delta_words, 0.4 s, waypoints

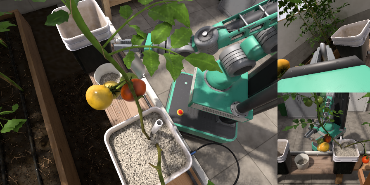R -70 480 434, -98 17 14, 18 26 95, 22. Camera 886, 2 91 42, 100 -3 0

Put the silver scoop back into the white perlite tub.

R left 133 down 72 away 58 tipaway 4 cw 1 tipright 1 close 22
